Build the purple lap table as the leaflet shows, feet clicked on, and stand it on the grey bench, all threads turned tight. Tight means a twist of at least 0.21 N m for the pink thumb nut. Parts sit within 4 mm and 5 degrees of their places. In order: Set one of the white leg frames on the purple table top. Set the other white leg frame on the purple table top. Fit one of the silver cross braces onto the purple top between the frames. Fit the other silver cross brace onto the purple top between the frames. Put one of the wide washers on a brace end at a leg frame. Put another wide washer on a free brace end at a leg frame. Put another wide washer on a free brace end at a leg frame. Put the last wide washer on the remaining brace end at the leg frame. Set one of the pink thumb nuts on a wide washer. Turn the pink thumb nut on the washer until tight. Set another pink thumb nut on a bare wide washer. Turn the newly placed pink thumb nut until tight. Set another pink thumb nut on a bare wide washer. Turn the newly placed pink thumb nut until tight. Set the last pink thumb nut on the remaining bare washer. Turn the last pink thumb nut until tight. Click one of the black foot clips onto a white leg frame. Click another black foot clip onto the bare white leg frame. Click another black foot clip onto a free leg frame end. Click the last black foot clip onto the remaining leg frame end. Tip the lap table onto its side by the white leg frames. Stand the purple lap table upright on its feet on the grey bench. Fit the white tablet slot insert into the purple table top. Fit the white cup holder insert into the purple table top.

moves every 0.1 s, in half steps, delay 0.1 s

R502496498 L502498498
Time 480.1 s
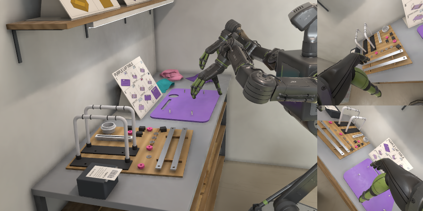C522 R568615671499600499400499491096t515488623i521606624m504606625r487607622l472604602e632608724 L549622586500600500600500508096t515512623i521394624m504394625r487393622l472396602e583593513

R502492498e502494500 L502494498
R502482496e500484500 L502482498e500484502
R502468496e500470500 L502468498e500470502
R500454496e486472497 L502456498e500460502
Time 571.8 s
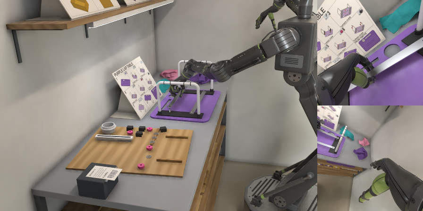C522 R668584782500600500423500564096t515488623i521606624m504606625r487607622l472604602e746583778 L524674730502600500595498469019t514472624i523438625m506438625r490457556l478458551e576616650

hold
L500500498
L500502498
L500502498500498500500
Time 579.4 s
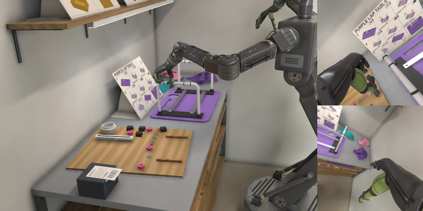C522 R668584781500600500423500564096t515488623i521606624m504606625r487607622l472604602e747582777 L502636651500600501592500461018t517476607i517430608m506456574r490460566l479461560e573593582

L474560411500504500500
L476564413
L478564416500502500500
L478566418500504500500
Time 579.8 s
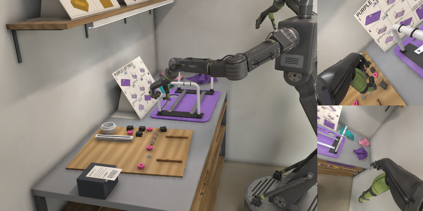C522 R668584781500600500423500564096t515488623i521606624m504606625r487607622l472604602e747582777 L496650632501600501591500459018t517476607i517430608m506456574r490460566l479461560e578592575

L477568420500504502500
L479568420500504502500
L481568424
L482568432500502500500
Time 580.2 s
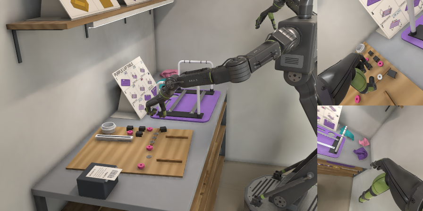C522 R668584781500600500423500564096t515488623i521606624m504606625r487607622l472604602e747582777 L491666615500600502590500457018t517476607i517430608m506456574r490460566l479461560e579596575

L487564445
L493548465
L498530482498502502500
L499518492
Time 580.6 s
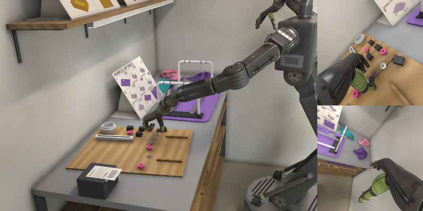C522 R668584781500600500423500564096t515488623i521606624m504606625r487607622l472604602e747582777 L488678606501600502590500456018t517476607i517430608m506456574r490460566l479461560e579603580

L500508498
L502500500
hold
hold
hold
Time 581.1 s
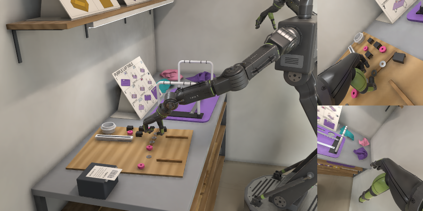C522 R668584781500600500423500564096t515488623i521606624m504606625r487607622l472604602e747582777 L488679606500600501590500456018t517476607i517430608m506456574r490460566l479461560e578604581

hold
hold
L504496502
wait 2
L502508502
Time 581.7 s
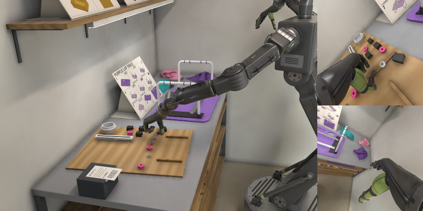C522 R668584781500600500423500564096t515488623i521606624m504606625r487607622l472604602e747582777 L489679606500600501590500456018t517476607i517430608m506456574r490460566l479461560e578604580

L502518502
L502520502
L500516498
L502510498
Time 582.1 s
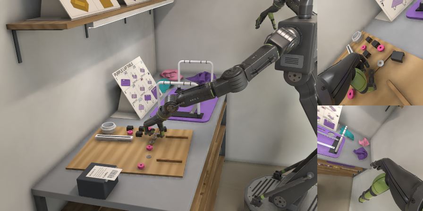C522 R668584781500600500423500564096t515488623i521606624m504606625r487607622l472604602e747582777 L488684606500600502590500456018t517476607i517430608m506456574r490460566l479461560e578607583

L502504500
L502502500
hold
hold
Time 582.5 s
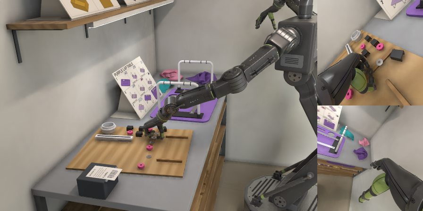C522 R668584781500600500423500564096t515488623i521606624m504606625r487607622l472604602e747582777 L488685606500600501590500456018t517476607i517430608m506456574r490460566l479461560e578608584

hold
Lt501495500i501505500
hold
Li500505500
Li500505500
Lt500499500i500505500
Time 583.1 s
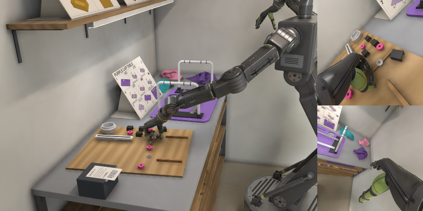C522 R668584781500600500423500564096t515488623i521606624m504606625r487607622l472604602e747582777 L488685606500600502590500456011t518472607i518435608m506456574r490460566l479461560e578608584

Lt500498500i501505500
Lt499501499i500501499
Lt500499498i501502498m500500499r500500498l500500498
Lt500498498i500503498m500500497r500500497l501500497
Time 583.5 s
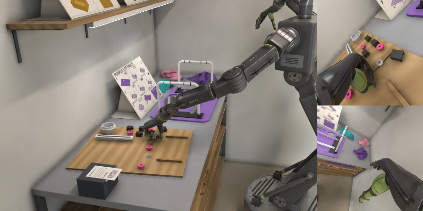C522 R668584781500600500423500564096t515488623i521606624m504606625r487607622l472604602e747582777 L488685606500600501590500456009t517472606i518438608m506456574r490460566l479461560e578608584

Lt500496499
Li500504499m500500497r500500497l501499497
Lt500497499m500500497r500500497
Lm500500497r500500497l500500498
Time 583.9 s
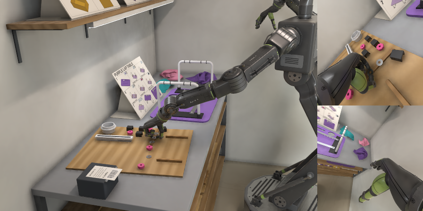C522 R668584781500600500423500564096t515488623i521606624m504606625r487607622l472604602e747582777 L488685606500600502590500456009t518470607i518437608m506456571r490460563l479460556e578608584

Li501505498m500500497r500500497l500500498
hold
L502494500m500500497r500499498l500499498
L502488500
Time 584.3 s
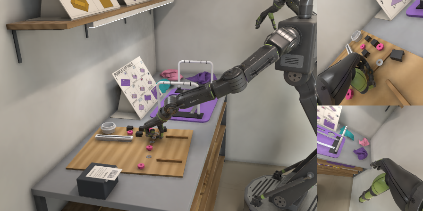C522 R668584781500600500423500564096t515488623i521606624m504606625r487607622l472604602e747582777 L488685606500600501590500456009t518470607i518437608m506456567r490460560l479460554e578608584

L502476500
L504462500m500499499r499499499l500499499
L509446509502502500500
L518434526
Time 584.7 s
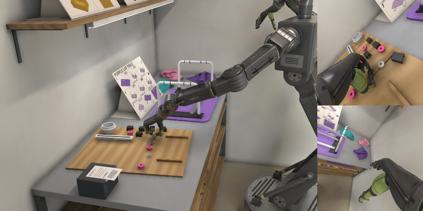C522 R668584781500600500423500564096t515488623i521606624m504606625r487607622l472604602e747582777 L489679607500600502589501455009t518470607i518438608m506456565r490459558l478459553e579603579

L526426545500504500500r500499499
L533422559500504500500
L538420568500504498500
L540422570502506498500
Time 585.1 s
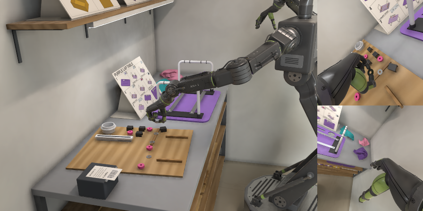C522 R668584781500600500423500564096t515488623i521606624m504606625r487607622l472604602e747582777 L494663617500600501588501453009t518470607i518438608m506455565r490458557l478459552e581592572

L542426570502506500500
L541428572500506500500
L543430574500506498500
L543434576502506498500
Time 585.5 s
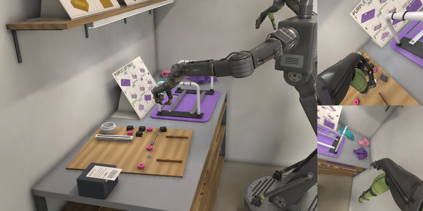C522 R668584781500600500423500564096t515488623i521606624m504606625r487607622l472604602e747582777 L503647633500600501586501449009t518470607i518438608m506455565r490458557l478459552e581587571

L545438580502506500500e487500515
L547442583500506500500
L548450585500506500500
L550458587500508498500
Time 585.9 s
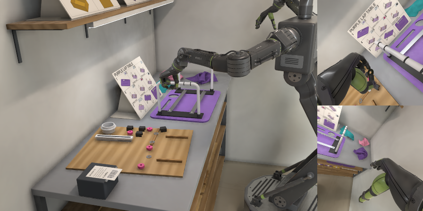C522 R668584781500600500423500564096t515488623i521606624m504606625r487607622l472604602e746583778 L513634651500600502584501445009t518470607i518438608m506455565r490458557l478459552e577589576

L550468591500508498500
L552480593500508500500
L552494593500508500500
L552506593500506500500
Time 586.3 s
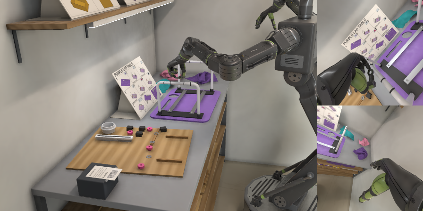C522 R668584782500600500423500564096t515488623i521606624m504606625r487607622l472604602e746583778 L524628672500600501580501440009t518470607i518438608m506455565r490458557l478459552e571596588

L552518593500506500500
L552526591500508500500
L550532589500508500500e489528573
L548538589502506500500
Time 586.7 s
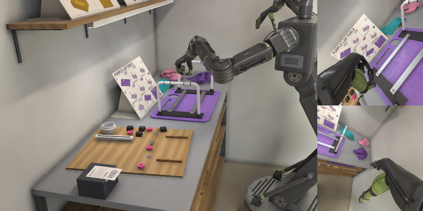C522 R668584782500600500423500564096t515488623i521606624m504606625r487607622l472604602e746583778 L535633693501600501577500436009t518470607i518438608m506455565r490458557l478459552e567604605

L546542587502506500500
L547548583500506500500
L545548582500506500500
L545550582500506500500
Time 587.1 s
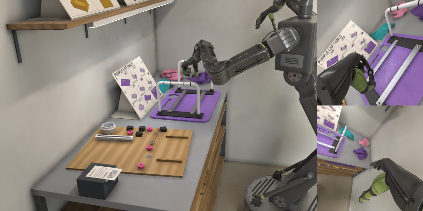C522 R668584782500600500423500564096t515488623i521606624m504606625r487607622l472604602e747582777 L545643712501600501574500433009t518470607i518438608m506455565r490458557l478459552e568611622

L545552580500506502500
L545552580502506502500e521524572
L543552578502506500500e523520572
L541552578502506500500e529520573
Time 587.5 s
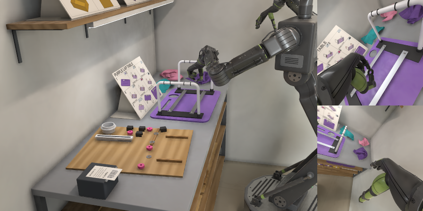C522 R668584782500600500423500564096t515488623i521606624m504606625r487607622l472604602e746583777 L554655731501600501571500429009t518470607i518438608m506455565r490458557l478459552e573617638

L541554580502504500500e537518576
L541556580502504500500e541514576
L537556576502506502500
L534552569
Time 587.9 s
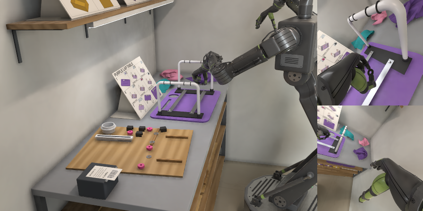C522 R668584782500600500423500564096t515488623i521606624m504606625r487607622l472604602e747582777 L564667750501600501568500427009t518470607i518438608m506455565r490458557l478459552e581620655

L527542555500502500500
L517530536
L506518521
L503510510
